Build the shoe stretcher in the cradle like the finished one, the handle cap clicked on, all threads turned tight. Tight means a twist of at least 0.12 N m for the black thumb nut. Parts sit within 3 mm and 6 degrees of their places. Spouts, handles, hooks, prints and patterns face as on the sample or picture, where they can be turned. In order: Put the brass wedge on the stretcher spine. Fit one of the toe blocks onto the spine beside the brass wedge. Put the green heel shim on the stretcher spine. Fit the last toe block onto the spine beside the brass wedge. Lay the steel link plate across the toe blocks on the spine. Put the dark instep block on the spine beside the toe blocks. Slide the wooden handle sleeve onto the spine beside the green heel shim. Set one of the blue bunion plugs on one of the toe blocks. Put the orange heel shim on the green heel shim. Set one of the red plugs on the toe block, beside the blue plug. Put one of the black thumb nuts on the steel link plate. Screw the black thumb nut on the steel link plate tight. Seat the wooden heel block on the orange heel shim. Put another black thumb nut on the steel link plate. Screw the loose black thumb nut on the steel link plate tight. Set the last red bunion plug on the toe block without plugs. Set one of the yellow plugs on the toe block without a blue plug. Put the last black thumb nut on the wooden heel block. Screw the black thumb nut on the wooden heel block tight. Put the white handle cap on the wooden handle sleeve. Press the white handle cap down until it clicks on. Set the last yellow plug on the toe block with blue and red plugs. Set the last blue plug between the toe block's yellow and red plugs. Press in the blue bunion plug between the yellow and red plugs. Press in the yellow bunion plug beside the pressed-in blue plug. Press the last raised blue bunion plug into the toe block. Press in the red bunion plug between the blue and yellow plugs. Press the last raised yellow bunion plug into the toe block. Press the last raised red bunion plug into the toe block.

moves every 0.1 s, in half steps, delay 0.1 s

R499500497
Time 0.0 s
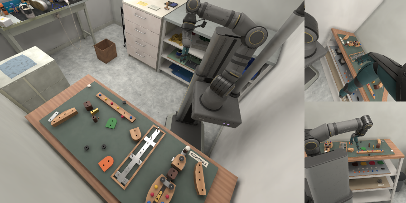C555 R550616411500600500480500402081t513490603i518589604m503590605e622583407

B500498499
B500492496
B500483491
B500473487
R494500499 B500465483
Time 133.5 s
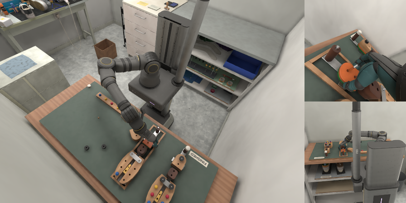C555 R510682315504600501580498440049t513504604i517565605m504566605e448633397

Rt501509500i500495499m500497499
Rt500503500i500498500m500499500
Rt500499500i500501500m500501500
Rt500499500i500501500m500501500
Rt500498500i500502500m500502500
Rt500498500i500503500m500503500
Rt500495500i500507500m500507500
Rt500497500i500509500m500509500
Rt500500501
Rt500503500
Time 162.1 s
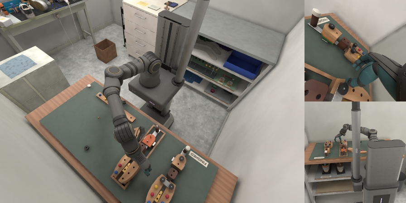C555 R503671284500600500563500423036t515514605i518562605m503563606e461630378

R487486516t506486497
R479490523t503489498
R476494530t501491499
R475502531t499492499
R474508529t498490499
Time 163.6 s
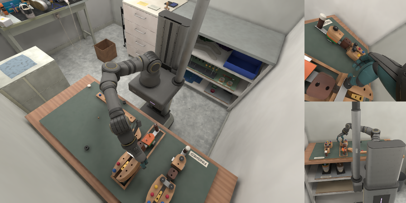C555 R498668290500600500563500422024t516526599i518562605m503563606e456629383

R496508501
R499508498t498479503
R501508497
R502510496
R502510496
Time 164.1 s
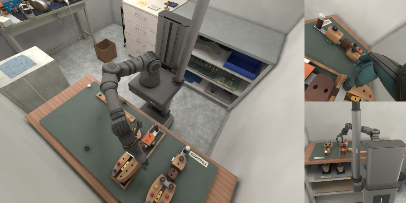C555 R499668289500600500563500422028t516521600i518562605m503563606e457628382

R502510496t498484502
R502510496
R503510498t498485501
R503510498t497486501
R503510498
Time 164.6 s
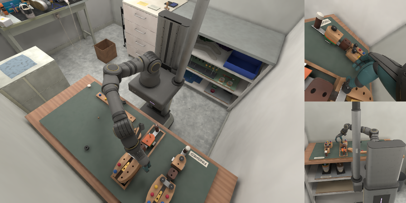C555 R502670287500600500563500422032t515518601i518562605m503563606e459629380

R502510496
R502508496t498488501
R501506497
R502506499t498490501
R502504499
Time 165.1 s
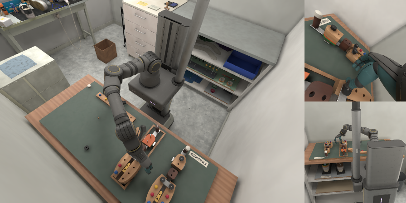C555 R504671286500600500563500422034t514516601i518562605m503563606e460629379

R503502498t498491500
R502498496t498492500
R502494496t498494500
R503488498t499499501
R505484497t500506502
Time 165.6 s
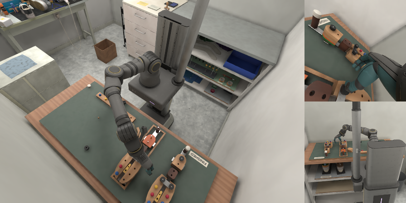C555 R505672285500600500563500422041t512509602i518562605m503563606e461629377

R503480498t501507502
R502480499t501506502
R500482500
hold
R498494501
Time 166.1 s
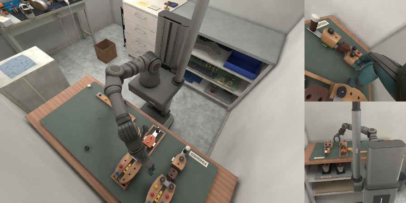C555 R506668284500600500563500422034t513516604i518562605m503563606e463628377

hold
hold
R495498503i500501500m500499500
R490498507t500504499i500498500m500498499e496506505
R481500515t500501500i500499500m500498500e487508513
R475502521t500503500i500498500
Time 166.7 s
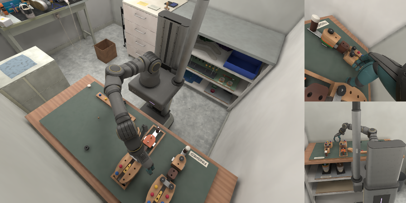C555 R505667285500600500563500422031t513518604i518562605m503562605e462627377

R470504524t500499500i500500501
R469508525
R472512523
R480516518
R488518510i500500499
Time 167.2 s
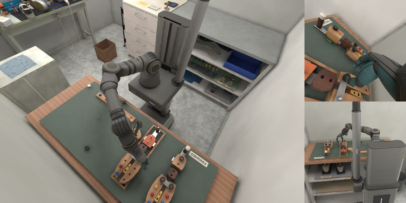C555 R498670290500600500563500422031t513517604i518561606m503561606e457629383

R492520505
R495520503
R498516501
R500510500
hold
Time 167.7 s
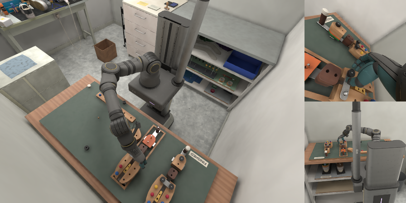C555 R497673291500600500563500422031t513517604i518561605m503561606e456630384

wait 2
Rt500502500i500498500m500497499
Rt500508500i500493500m500494499
Rt500510500i500490500m500495500
Rt500504500i500496500m500496500
Rt500498500i500496500m500496500
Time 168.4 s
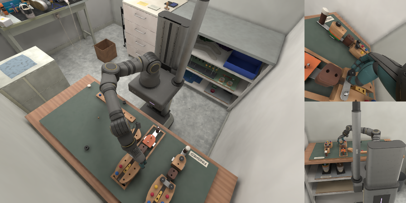C555 R497674290500600500563500422021t513523604i518556605m503556605e456630384

Rt500502500i500498500m500499500
Rt501510497i499494498m500498499
Rt501517495i499490496m500497498
R498498501500502500500t501513496i500493497m500498499
R498498501500518500500t501512497i500491498m500498500
R498498501500540500500t502512497e496472517
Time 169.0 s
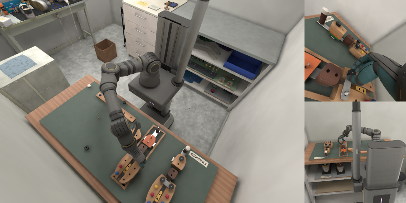C555 R497674291500600500562500422015t512525604i518553605m503552604e456630384

R500498500500568500500t502513496i499491497
R500498500500590500500i499490497m500497499
R499498498499602498500t503514496e544404505
R497498499499608498500t504512497i499492498
R496498501499608498500e566436476
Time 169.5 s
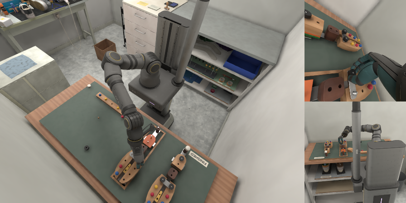C555 R498674291500600501499501400015t511525604i518551605m503553605e462612386

R496498501500606500500t505513496i499492497m501496498
R496498501498592501500t505515496i499490497m501495498
R496498501498574501500t506516495i499489496m501494498
R494498502500562500500t506517494m500493497e535504470
R495498503500556500500t507517494
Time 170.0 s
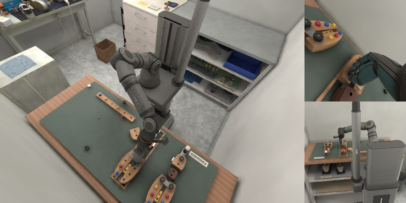C555 R498674290500600500441500419014t510525604i519550605m504554605e473606380

R495498503500556500500
R495500503500552500500t509517494
R495500503502536499500
hold
R496500505502506499500t511517494
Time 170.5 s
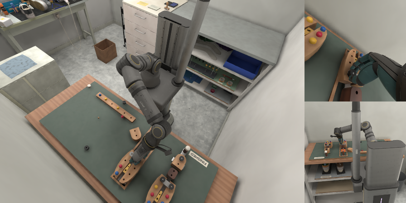C555 R497674290499600500416499445013t508526603i519550605m503553604e480608374

R496500505
hold
Rt512517494
hold
hold
Rt513518494
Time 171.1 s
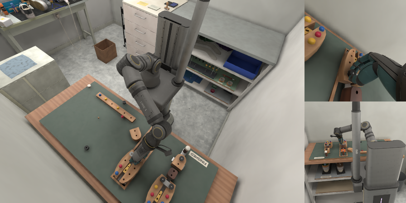C555 R497674290499600500416499446013t509526604i519550605m503553604e481608374

hold
hold
Rt506509498i499495498m500497499
Rt499500500i500499500m500499500
Rt499499500i500501500m500501500
Rt499499500i500502500m500502500
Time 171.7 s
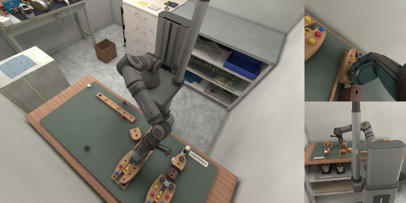C555 R497673290499600500416499446015t510524604i520551605m503553605e481608374

Rt500499500i500503500m500503500
Rt500498500i499503500m500503500
Rt501492500i500510500m500509500
Rt502486500i499516500m500513500
Rt502483500i499519500m500517500
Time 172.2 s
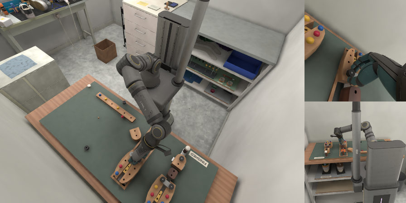C555 R497674291499600500415500447028t510519604i519558605m503560605e481608374

Rt502482500i499518500m500518500
Rt501485500i499515500m500515500
hold
hold
hold
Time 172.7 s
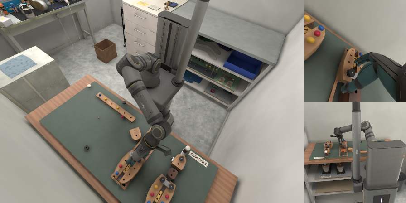C555 R497674291500600500416500446074t512496604i518583605m503583605e481608374

hold
R498498501
R498494501
R498486501
R497474507500502500500
R495464518
R490464543500506500500e484470534
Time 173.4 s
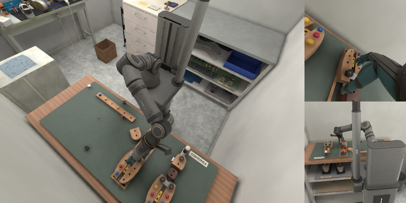C555 R497671291500600500415500447075t512496604i518583605m503583605e481608374

R484476575499510498500e474460552
R478494605500516500500e471450569
R475508626500518500500e475444583
R474526629502518499500e482450579
R475544616502516499500e488464565
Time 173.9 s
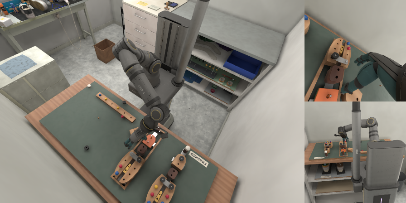C555 R493668311500600499411499455075t512496604i518583605m503583605e476598387

R481548589503514501500e493480540
R490540554e496494519
R494522528e497500507
R497510509
hold
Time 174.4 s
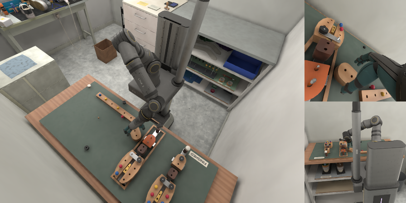C555 R490676326500600500408500462075t512496604i518583605m503583605e474593396

hold
hold
R499508498499502498500t500503500i500498500m500497500
R499518498t500505500i500495500m500494500
R499524498t500505500
R499522498t500505500i500496500m500494500
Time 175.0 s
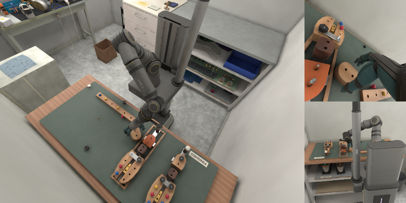C555 R490678326500600500407500463070t513498605i518581606m503580605e474594395

R499516498t500505500i500496500m500495500
R499510498t500505500i500496500m500495500
Rt500505500i500496500m500495500
Rt500504500i500496500m500495500
Rt500504500i500496500m500495500
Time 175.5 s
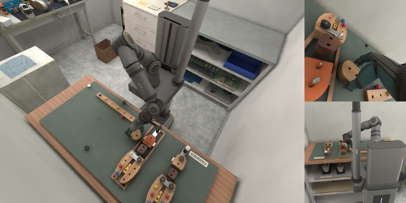C555 R490682326500600500407500463055t513505605i518574605m503572605e474595393

Rt500504500i500496500m500501500
Rt500499500i500496500m500501500
Ri500499500
Rt500505500i500497500m500497500
Rt500511500i500494500m500496500
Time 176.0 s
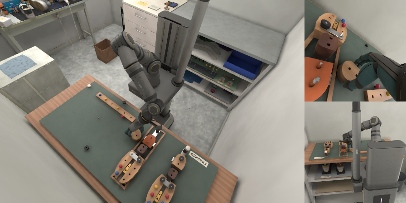C555 R490682326500600500407500463050t513507605i518570606m503570605e474595393

Rt501515498i500491499m500494499
hold
Rt501514498i499491499m500494499
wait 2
R500496500i500491499
R500490500500496500500
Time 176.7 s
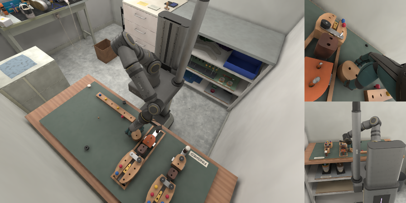C555 R490682326500600500407500463048t513509604i517569605m503569605e474595393

R503476498500486500500
R505458497500472500500
R513440494500454500500e494476554
R518426491500438500500e483480566
R521426489500426500500e470494567
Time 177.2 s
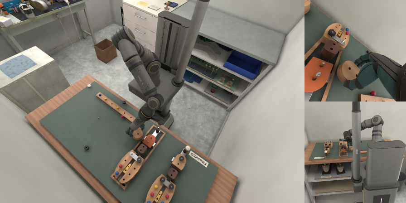C555 R493672325500600500420500440048t513509604i518569605m503569605e473591402

R523434487500418500500e457510562
R523452487500416500500e446528549
R523470487498414501500e439542535
R525486486499414498500
R526494488499414498500
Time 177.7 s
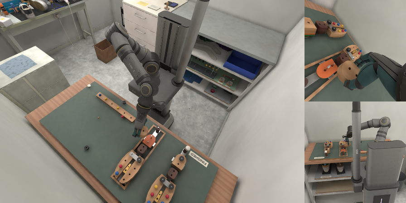C555 R498662322500600500466500406048t513509604i518569605m503569605e464595411

R525498486500414500500
R525500486498414501500
R525504486500414500500e451586472
R526506488500414500500e458592461
R524508489500416500500e470592450
